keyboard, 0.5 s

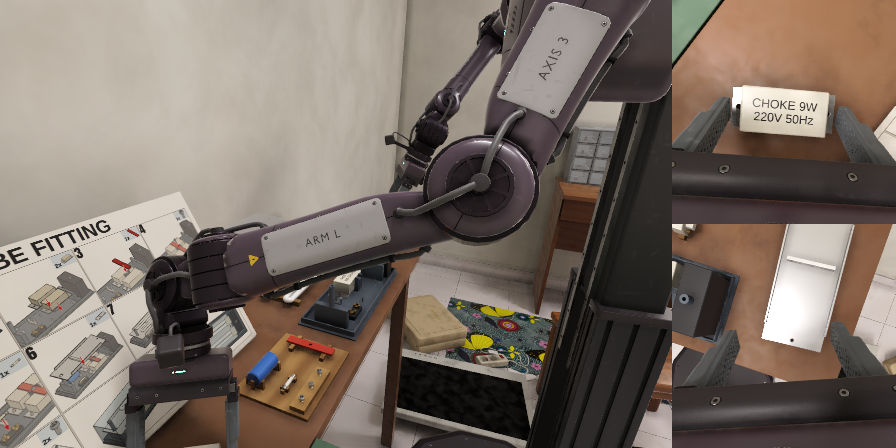R 159 301 987, -42 91 0, 2 0 100, 84. L -172 424 328, 8 90 -43, -99 0 -17, 96. Base. Camera 454, 1 35 94, 100 -2 0

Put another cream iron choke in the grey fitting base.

L> f3 s1 x30
